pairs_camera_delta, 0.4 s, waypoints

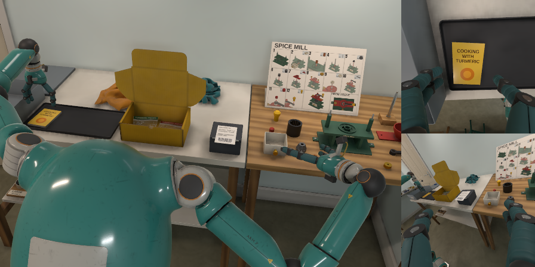R 312 51 1121, -43 -30 85, 89 4 46, 126, tips 0 -75 146, 12 74 147, -12 74 147. L -665 -136 1575, -3 82 57, 97 17 -19, 93, tips 0 56 146, 12 -55 147, -12 -55 147. Base. Camera 1702, 3 -82 -57

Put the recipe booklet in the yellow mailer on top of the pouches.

R: position x=+0 y=+0 z=+0 | L: position x=+1 y=+57 z=+50 rotation rx=+0.1 ry=+0.0 rz=+0.0 grip=+1 thumb thumb_x=+0 thumb_y=+0 thumb_z=+0 index index_x=+0 index_y=+0 index_z=+0 middle middle_x=+0 middle_y=+0 middle_z=+0
